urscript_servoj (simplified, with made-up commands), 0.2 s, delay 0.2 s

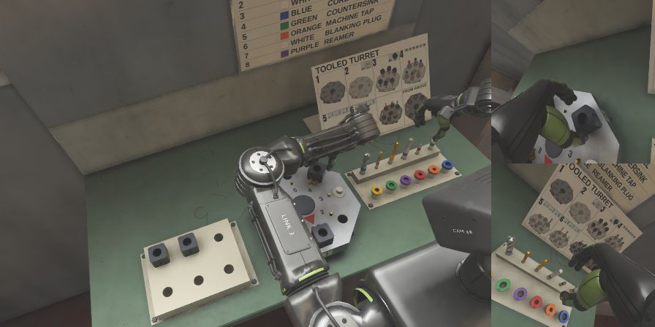R joints 80 77 -63 126 -109 81 -132, 432 -309 200, 0 0 -100, 100 0 0, 48, tips 15 15 124, 24 78 125, 6 78 125, -10 40 66, -22 39 59. L joints 100 4 -101 88 70 -102 126, 500 -2 132, 0 1 -100, -72 -69 -1, 61, tips 15 -9 124, 24 -84 126, 6 -84 126, -10 -41 63, -22 -40 57. Torso joints 466. Base. Camera -42 339 929, 61 -15 -78, -34 -93 -10
right: servoj([1.3888, 1.3428, -1.0928, 2.2053, -1.9082, 1.4079, -2.2957])
right: rq_move(128)
right: set_thumb([0.015, 0.015, 0.124])
right: set_index([0.024, 0.078, 0.125])
right: set_middle([0.006, 0.078, 0.125])
right: set_ring([-0.010, 0.040, 0.066])
right: set_little([-0.022, 0.039, 0.059])
left: servoj([1.7459, 0.0717, -1.7679, 1.5443, 1.2289, -1.7851, 2.1920])
left: rq_move(94)
left: set_thumb([0.015, -0.009, 0.124])
left: set_index([0.024, -0.084, 0.126])
left: set_middle([0.006, -0.084, 0.126])
left: set_ring([-0.010, -0.041, 0.063])
left: set_little([-0.022, -0.040, 0.057])
set_torso([0.466])
set_base([0.000, 0.000, 0.0000])

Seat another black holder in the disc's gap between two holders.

right: servoj([1.3875, 1.3428, -1.0938, 2.2066, -1.9106, 1.4067, -2.2941])
right: set_little([-0.021, 0.039, 0.059])
left: servoj([1.8423, 0.2647, -1.8136, 1.7326, 1.3008, -1.7811, 2.2392])
left: rq_move(96)
left: set_thumb([0.015, -0.010, 0.124])
left: set_ring([-0.010, -0.041, 0.067])
left: set_little([-0.022, -0.040, 0.058])
set_torso([0.467])
set_base([0.000, 0.000, 0.0002])
